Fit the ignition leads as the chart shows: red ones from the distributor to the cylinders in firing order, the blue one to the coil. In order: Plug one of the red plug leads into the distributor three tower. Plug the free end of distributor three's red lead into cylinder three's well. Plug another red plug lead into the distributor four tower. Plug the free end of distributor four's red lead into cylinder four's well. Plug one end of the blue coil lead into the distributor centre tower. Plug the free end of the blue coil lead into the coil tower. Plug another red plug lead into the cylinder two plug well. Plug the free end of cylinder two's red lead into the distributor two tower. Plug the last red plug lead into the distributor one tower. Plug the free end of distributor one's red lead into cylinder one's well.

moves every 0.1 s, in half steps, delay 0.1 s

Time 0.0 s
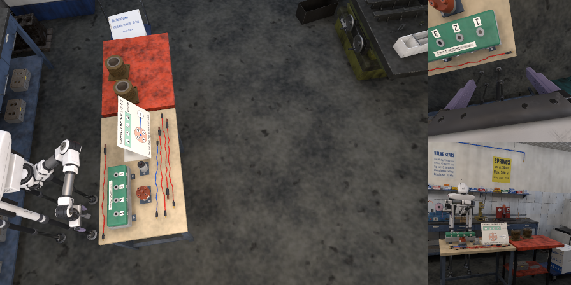C565 R297921331499600500513500401110e284868421

hold
R500500500500530500500e522538499
R500500500500574500500e535566497
R502502499500604500500
R502500499500612500500e518536494
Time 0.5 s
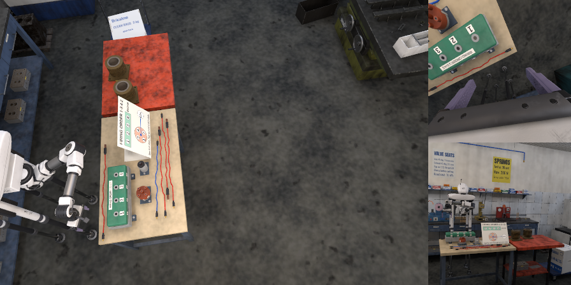C565 R297921331499600500479500402110e288875421

R500498500500584500500
R498500501500540500500
hold
R500500500
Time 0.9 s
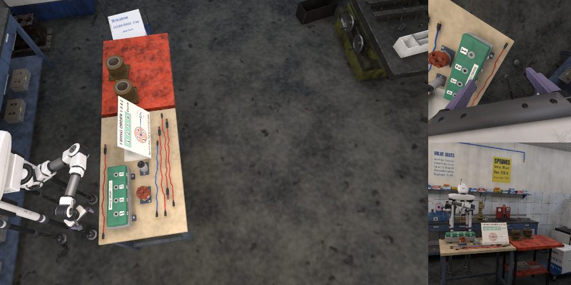C565 R297921331499600500435499424110e291881420

hold
hold
B500498501
B499496503
B499494504
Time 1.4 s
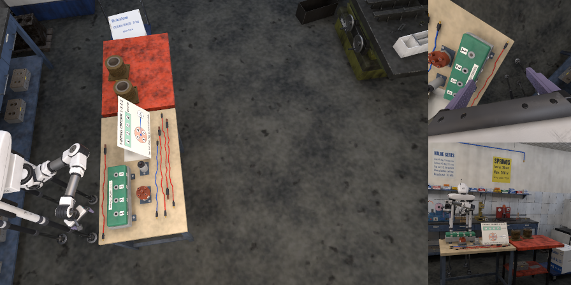C565 R297920331499600500436499424110e291881420

B499492505
B499490507
B498489509
B498487510
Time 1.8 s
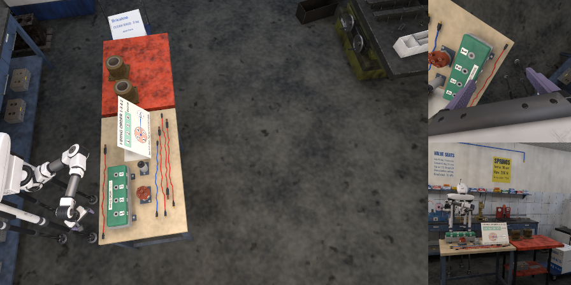C565 R298921330499600500437499422110e290881419

B498485510
B498483512
B497481513
B497479515
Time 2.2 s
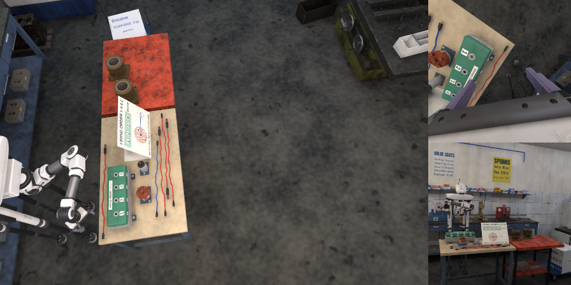C565 R300921328499600500440499420110e289881417

B497477516
B497476517
B496474518
B496473519
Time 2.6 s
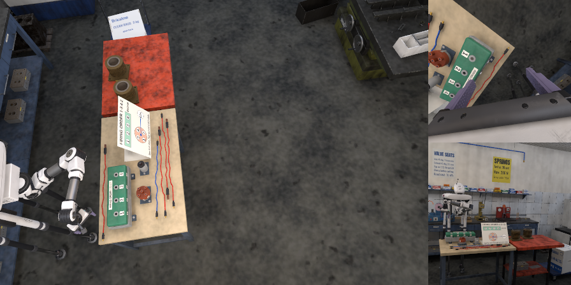C565 R302921326499600499444499417110e287881413

B496471520
B496470521
B496468523
B495466524
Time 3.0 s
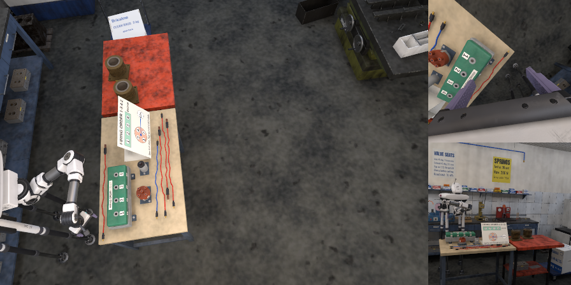C565 R305921322499600499449499414110e285881409

B495465525
B495464525
B495463526
B495461527
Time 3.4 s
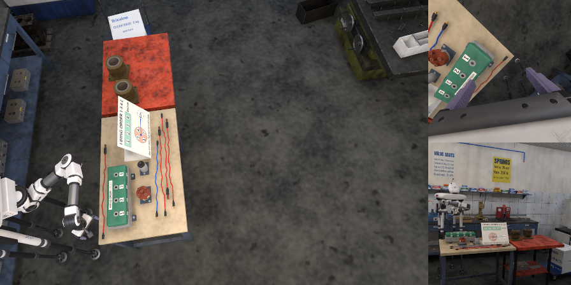C565 R309920319499600499455499411110e283881404

B495460528
B495459529
B495458530
B495457530
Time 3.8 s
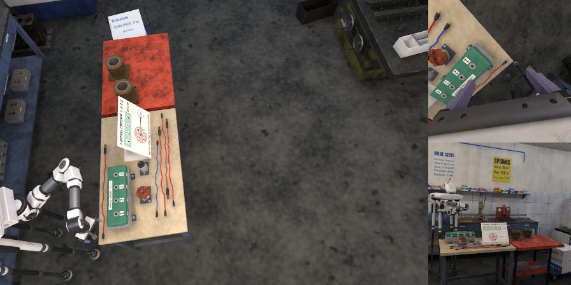C565 R314921315499600499463499407110e281881398

B494457530
B494456531
B494455532
B494454533
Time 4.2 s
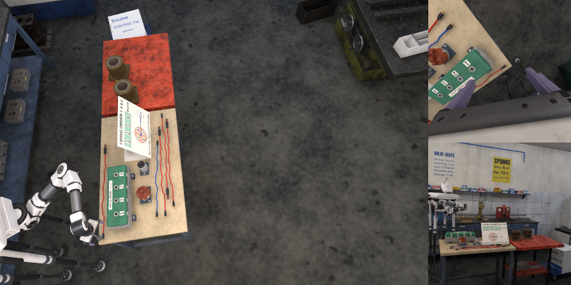C565 R320920311499600499471499404110e280881391

B494453533
B494453533
B494453533
B494453533
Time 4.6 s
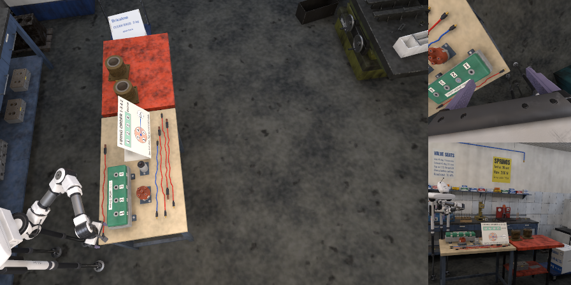C565 R327921308499600499481499402110e279881383

B494452534
B494451534
B494451534
B494452534
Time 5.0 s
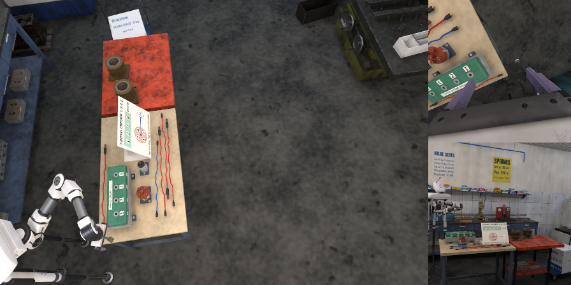C565 R334920305499600499491499400110e279881376

B494452534
B494452534
B494452534
B494452533
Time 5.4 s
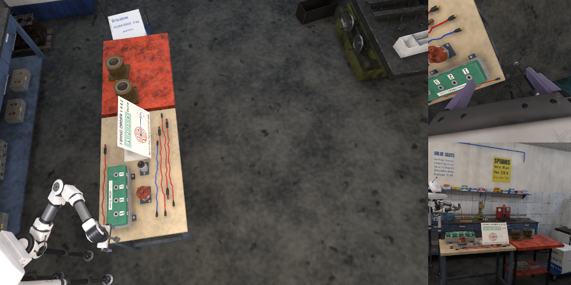C565 R341920304499600499501499400110e279881368

B494453533
B495453533
B495454533
B494454532
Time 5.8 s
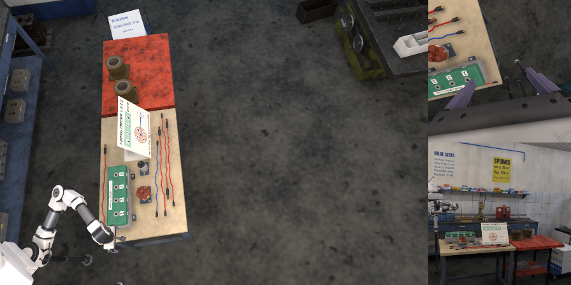C565 R349920302499600499511499401110e281881360

B494455532
B494456531
B494457531
B495457530
